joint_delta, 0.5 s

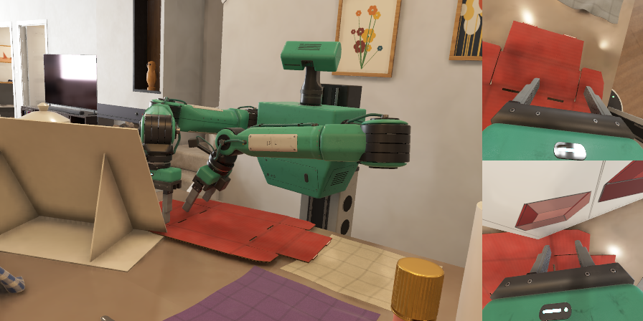R joints 97 6 -94 62 -83 87 -144, 702 34 951, 4 3 -100, 35 -93 -1, 50. L joints 101 32 -100 112 94 -53 9, 537 -9 947, 14 -48 -87, -95 -32 3, 92. Torso joints 550. Base. Camera 1220 814 1286, -70 -68 -20, -70 71 6

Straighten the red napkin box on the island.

R513542503582499499560500 L499516504467544491420491 T499 B500500500
